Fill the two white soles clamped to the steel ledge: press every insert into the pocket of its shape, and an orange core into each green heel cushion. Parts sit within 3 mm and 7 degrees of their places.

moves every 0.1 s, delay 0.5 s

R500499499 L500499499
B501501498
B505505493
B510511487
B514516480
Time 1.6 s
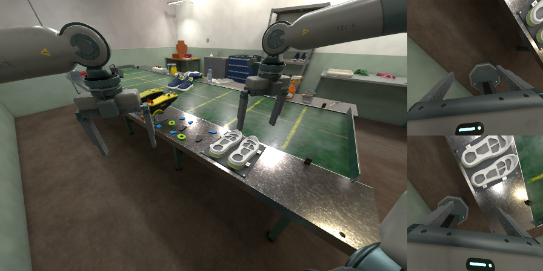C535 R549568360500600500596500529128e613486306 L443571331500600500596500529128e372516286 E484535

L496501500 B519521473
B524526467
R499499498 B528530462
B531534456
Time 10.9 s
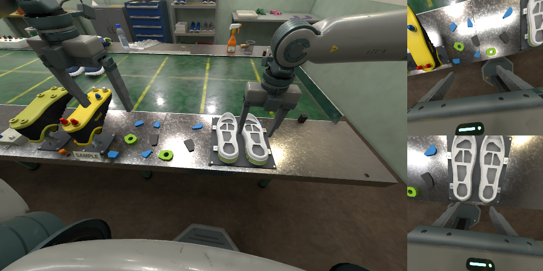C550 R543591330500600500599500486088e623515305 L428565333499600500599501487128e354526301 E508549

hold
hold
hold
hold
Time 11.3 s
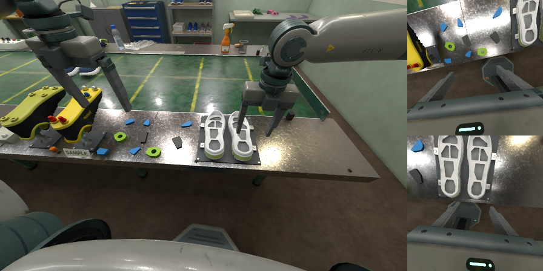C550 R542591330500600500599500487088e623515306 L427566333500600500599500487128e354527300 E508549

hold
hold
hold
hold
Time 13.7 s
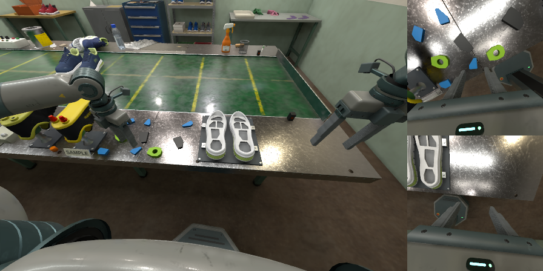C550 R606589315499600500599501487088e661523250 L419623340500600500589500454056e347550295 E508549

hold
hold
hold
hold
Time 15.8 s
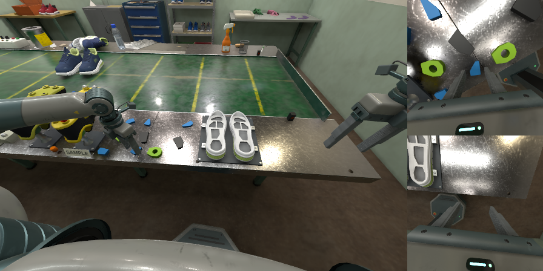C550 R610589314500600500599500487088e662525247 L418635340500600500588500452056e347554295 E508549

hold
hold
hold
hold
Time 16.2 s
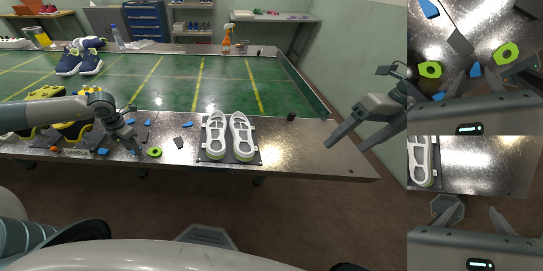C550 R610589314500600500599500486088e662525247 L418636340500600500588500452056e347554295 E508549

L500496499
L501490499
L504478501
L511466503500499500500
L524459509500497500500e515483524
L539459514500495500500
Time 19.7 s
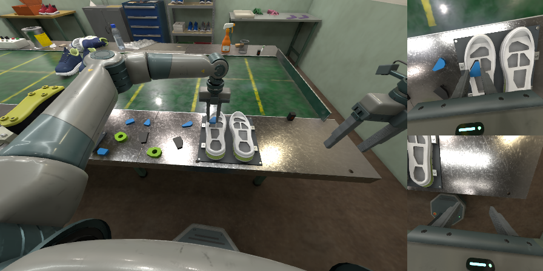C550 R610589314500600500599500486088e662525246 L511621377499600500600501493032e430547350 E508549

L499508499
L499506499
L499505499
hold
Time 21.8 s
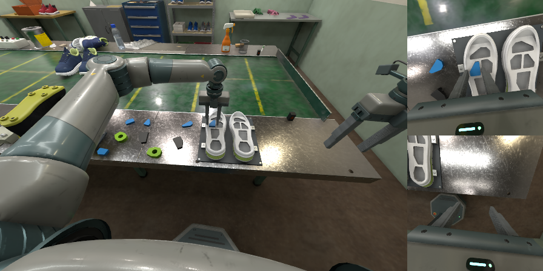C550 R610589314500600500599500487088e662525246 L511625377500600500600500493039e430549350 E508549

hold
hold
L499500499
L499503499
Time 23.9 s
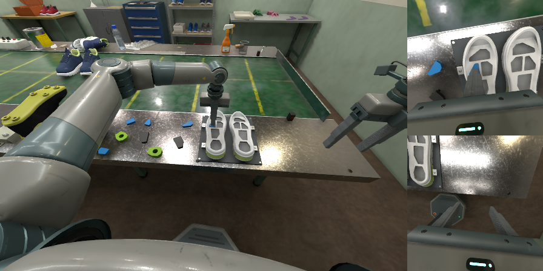C550 R610589315500600500599500486088e662525248 L512628379500600500600500493000e432551351 E508549

L430488487500496500540e435492485
L420495486500496500526e427494479
L415498485499495500516
L413499484499495500500
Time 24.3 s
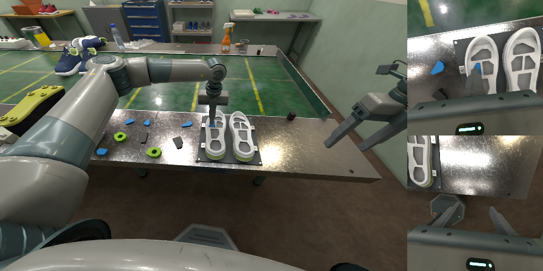C550 R610589314500600500599500487088e661525246 L507623377500600500600500493000e425548349 E508549

L413499484499495500500
L413499484500496500500
L413500485500496501500e434502455
L414501485499496501500e437503451
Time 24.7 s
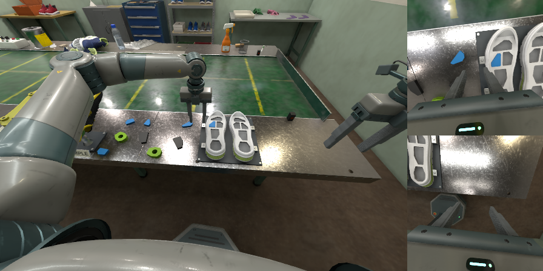C550 R610589314500600500599500487088e662525246 L485619374500600501600500498064e401546343 E508549

L417503485499495501500e445502451
L428511486
L441518488500497500500
L460520492
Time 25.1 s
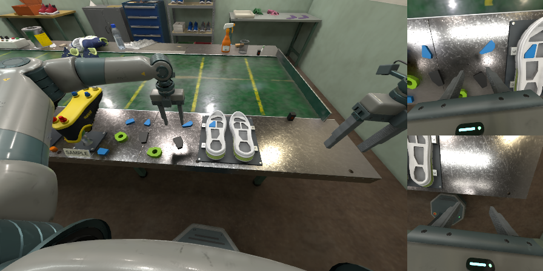C550 R610589314500600500599500486088e662525246 L456619369501600501600499503065e377547329 E508549

L476517495500498501500
L489510498500499501500
hold
L498501499
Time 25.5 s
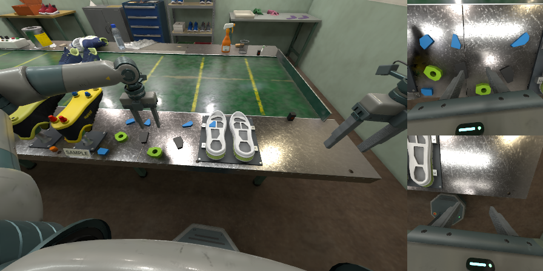C550 R610589314500600500599500486088e662525247 L430621365501600500600499508065e360548313 E508549

hold
hold
hold
L500505499
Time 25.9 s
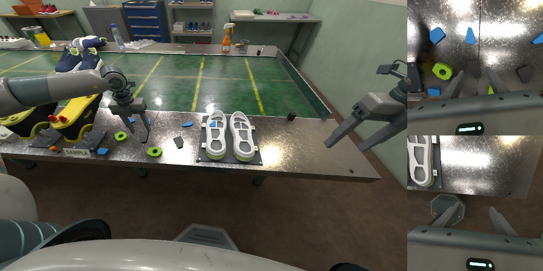C550 R610589314500600500599500487088e662525247 L422626363500600500600500509065e357550309 E508549

L500511499
L500518499
L500521499
L500519499
L499514499
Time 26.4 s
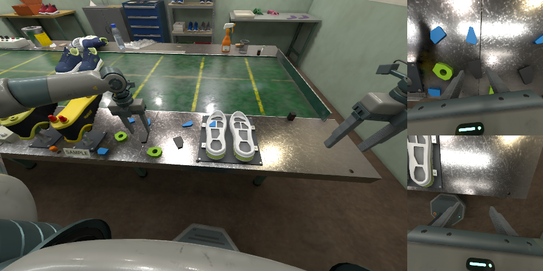C550 R610589314500600500599500487088e662525247 L422626363500600500600500509065e356550309 E508549

L500507499
hold
hold
L500500499500500500464
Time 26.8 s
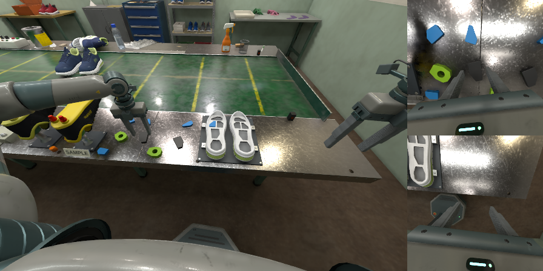C550 R610589314500600500599500486088e662525247 L422632363500600500600500509065e357553310 E508549

hold
hold
hold
hold
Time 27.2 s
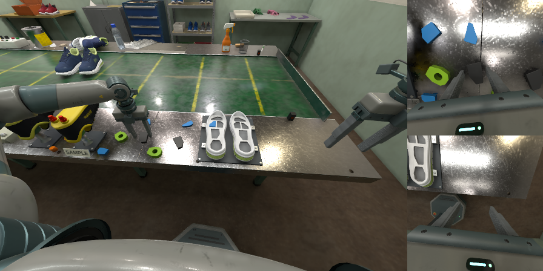C550 R610589314500600500599500486088e662525247 L422635363500600500600500509065e357554310 E508549

hold
L500482499
L500467499
L502464499e500485500
L507471499
L520472498500501500500
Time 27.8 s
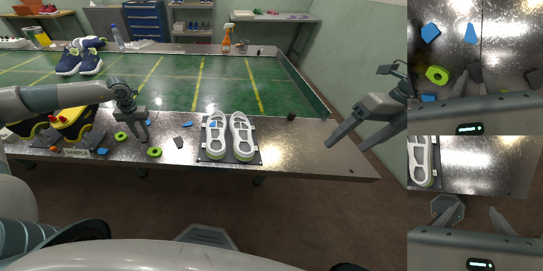C550 R610589314500600500599500486088e662525247 L422635363500600500600500509040e357554310 E508549

L534469499500502500500
L552472498500503500500
L566479497500504500500e541486541
L576487497500505500500
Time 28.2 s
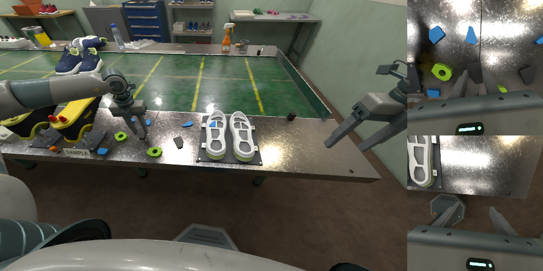C550 R610589314500600500599500487088e662525247 L423626363500600500600500509040e357550310 E508549

L580493497500505500500
L581497497500505499500
L581499497500505499500
L581499496500505499500e567498539
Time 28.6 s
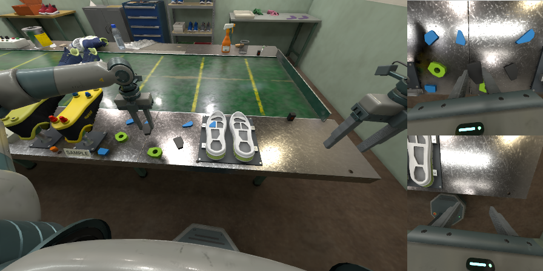C550 R610589314500600500599500486088e662525247 L441617363500600500600500506040e365546319 E508549

L582499496500505499500e573496536
L582499496500505499500
L581500497500505499500
L581499497501505499500
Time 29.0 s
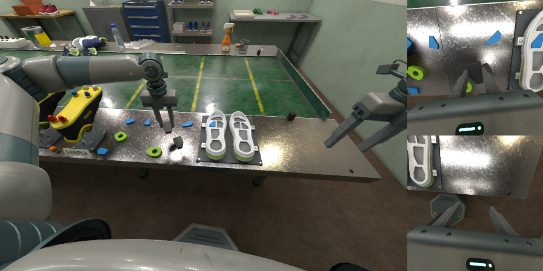C550 R610589314500600500599500486088e662525246 L464616362499600500600501501040e384544334 E508549

L581499497501505499500
L581499497501505499500
L581499497501504499500e580500507
L580499497501504499500
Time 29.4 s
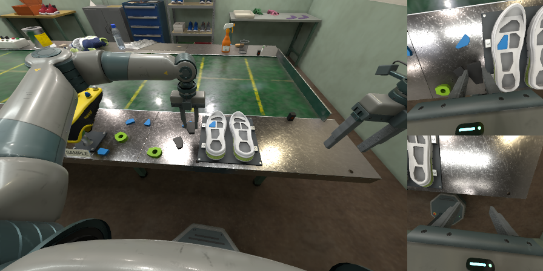C550 R610589314500600500599500486088e662525246 L491616362500600499600500495040e408543345 E508549

L577499497501504499500
L567499497501504499500
L554501498501504499500
L536504499
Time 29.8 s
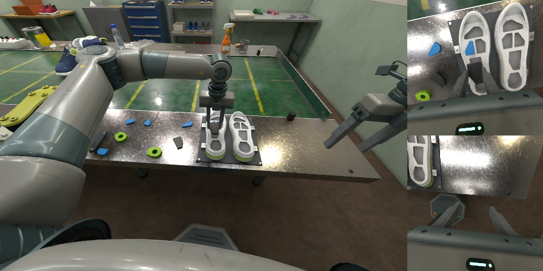C550 R610589314500600500599500486088e662525246 L518616361500600499599500490040e434544350 E508549

L521507499
hold
hold
L500500499
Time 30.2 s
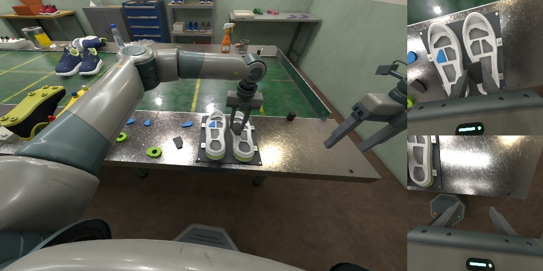C550 R610589314500600500599500486088e661525247 L542616361499600500599500485040e457544349 E508549

hold
hold
hold
hold
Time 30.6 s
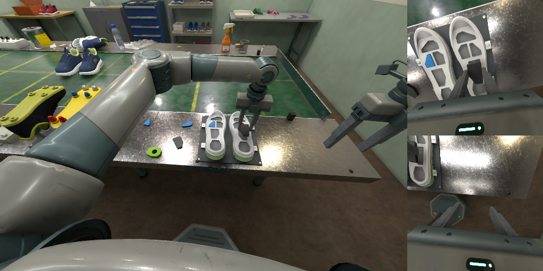C550 R610589314500600500599500487088e661525247 L548618361500600500599500484040e463546348 E508549

hold
L497499500
hold
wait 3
L499503498
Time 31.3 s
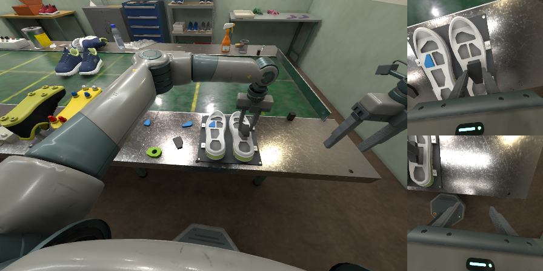C550 R610589314500600500599500486088e661525247 L548618361500600500599500484040e463546348 E508549

L499508498
L499512498500501500500
L499513499
L499511499
L499508499500500500500
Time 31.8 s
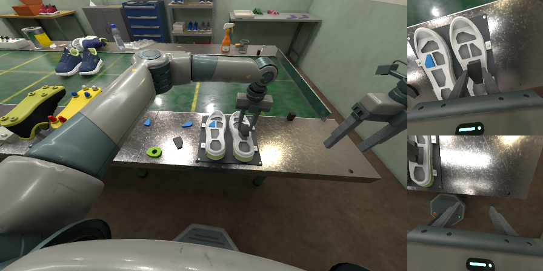C550 R610589314500600500599500487088e661525247 L547619361500600500599500484040e463546348 E508549

L499508499
L499508499
L499506499
hold
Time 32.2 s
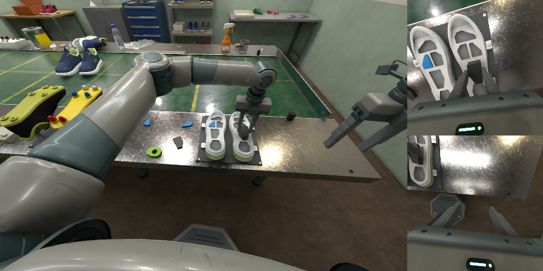C550 R610589314500600500599500486088e661525247 L547623360500600500599500483040e463548348 E508549

hold
L498502499500500500510
L498502499500500500507
hold
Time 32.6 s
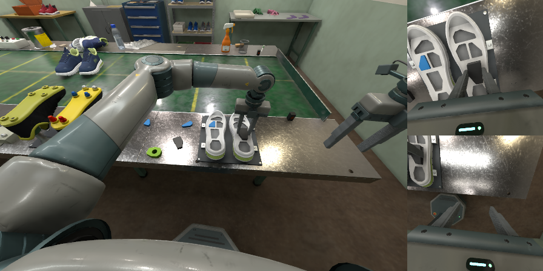C550 R610589314500600500599500487088e661525247 L548625360500600500599500483041e463550348 E508549

hold
L499497499
L499491499
L499486499
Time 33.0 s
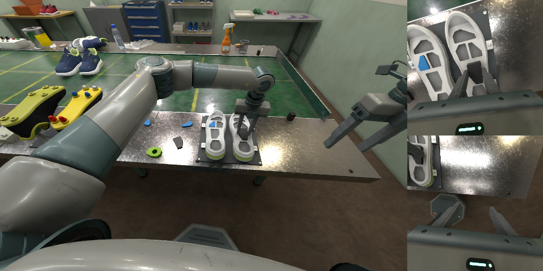C550 R610589314500600500599500486088e661525247 L548626361500600500599500483050e463550348 E508549

L499487498
L500492496
hold
hold
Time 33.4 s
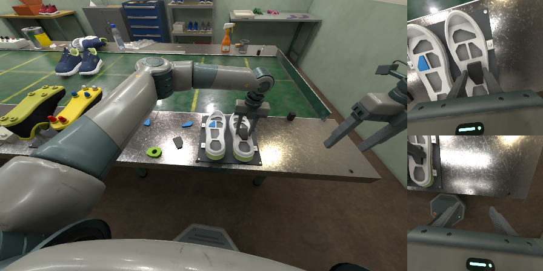C550 R610589314500600500599500487088e661525247 L547626360500600500599500483047e463550348 E508549

hold
L499499499500500500461
hold
hold
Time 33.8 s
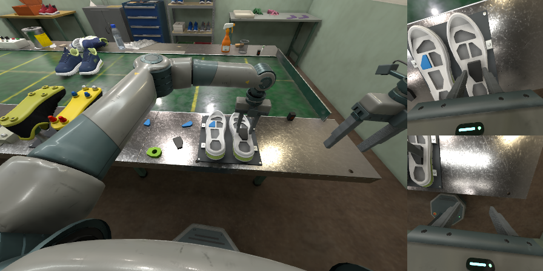C550 R610589314500600500599500487088e661525247 L548623360500600500599500483047e463548348 E508549

hold
L499501499
L499504499
L499509499
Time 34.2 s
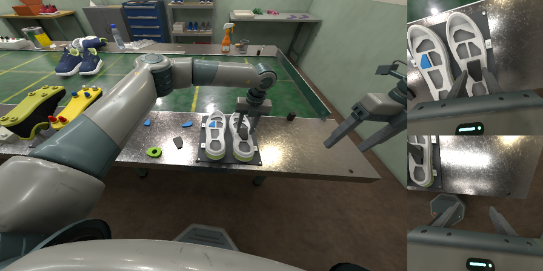C550 R610589314500600500599500486088e661525247 L548623360500600500599500483021e463548348 E508549

L499512499
L498514499
L498518499
L498523499
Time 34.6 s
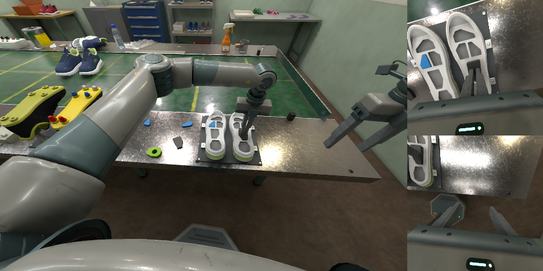C550 R610589314500600500599500487088e661525247 L548623360500600500599500483007e463549348 E508549

L498528499
L498529499
hold
L498521499
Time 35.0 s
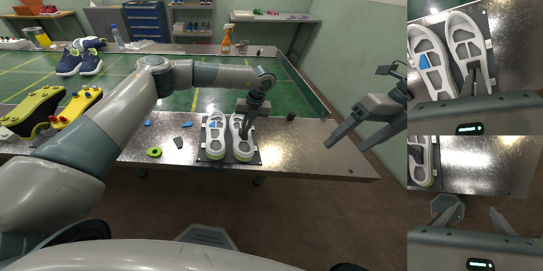C550 R610589314500600500599500487088e662525247 L548624361500600500599500483007e464550349 E508549

hold
hold
L498509499
L498498499
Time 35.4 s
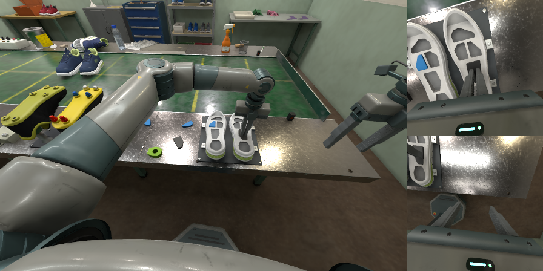C550 R610589315500600500599500486088e662525248 L548627361500600500599500483007e465551349 E508549

L495492499
L491486499500498500500
L479477497500495500500
L466473496500492500523
L450479495500489500500
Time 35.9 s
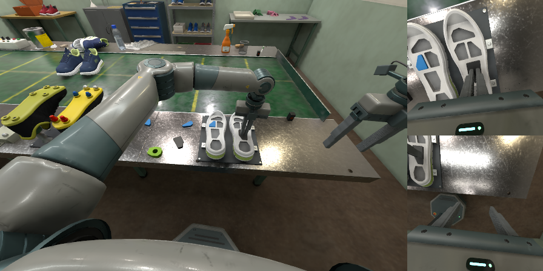C550 R610589315500600500599500486088e661525247 L548626360500600500599500483007e464551349 E508549

L437488496500486500529
L428495496500483500500e432494503
L424498495500482500512e426495499
L422499494499482500500e427497495
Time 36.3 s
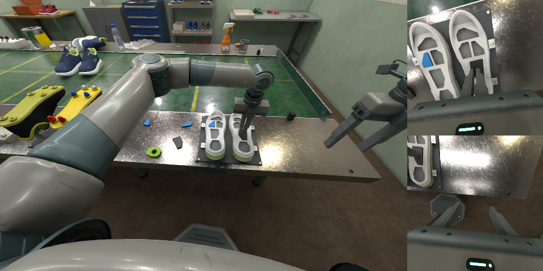C550 R610589314500600500599500487088e661525246 L542621359500600500599500488025e458547349 E508549

L422499494499482500500e427499491
L422500495499481500500e426499486
L422500495499481501500
L423502495499482501500
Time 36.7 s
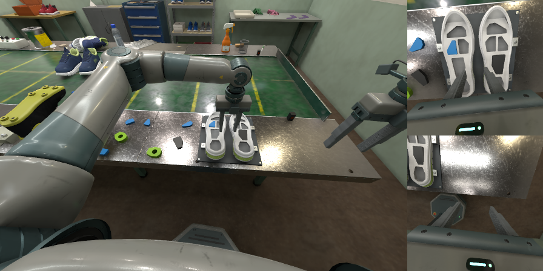C550 R610589314500600500599500487088e662525246 L521618358500600501600500506066e436544350 E508549

L426505495500483501500
L434513495500485501500
L446521495500487500500
L463522496499491500500
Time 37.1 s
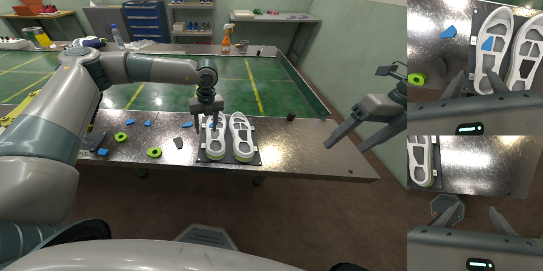C550 R610589314500600500599500486088e662526246 L496618357501600500596499527066e411544346 E508549

L478518498
L490510498500498501500
L496504499
hold
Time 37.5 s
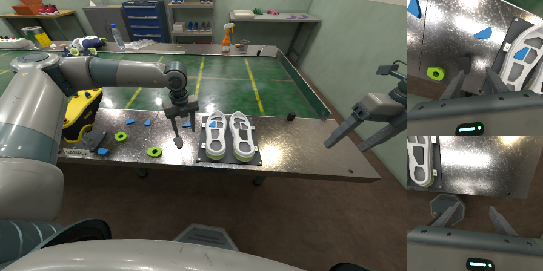C550 R610589314500600500599500486088e662525246 L472623355501600500589499545066e391546338 E508549

hold
hold
L499506499
L499512499e501504501
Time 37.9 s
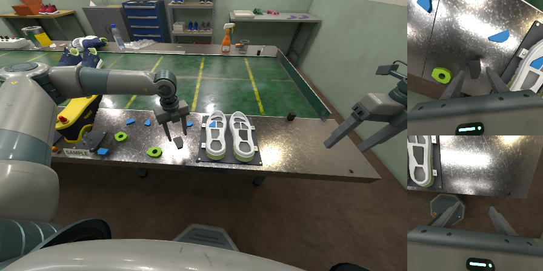C550 R610589314500600500599500486088e662525246 L468627355500600500588500548066e386549335 E508549

L499519499
L499522499
L499520499
L500514499
L500507499
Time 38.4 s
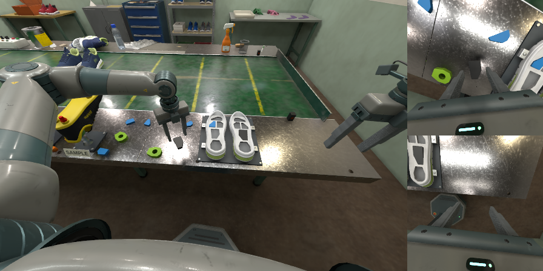C550 R610589314500600500599500487088e662525246 L468628355500600500588500548066e386550336 E508549

L499503499
hold
L499500499500500500464
hold
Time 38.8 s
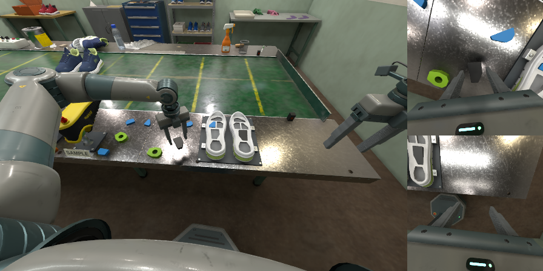C550 R610590314500600500599500486088e662526246 L468635355500600500588500548066e387553336 E508549

hold
hold
hold
hold
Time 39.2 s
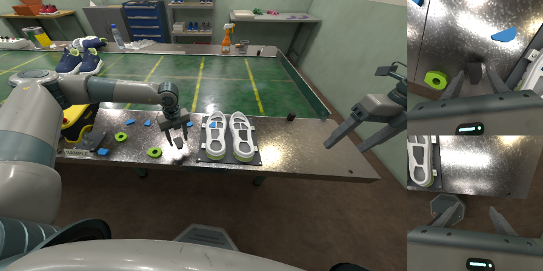C550 R610590314500600500599500486088e662526246 L468636355500600500588500548065e387554336 E508549

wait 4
L500481499
L500464499
L502461500
L507469500500502500500
L519473502500506500500
L535470506500511500500e532483516
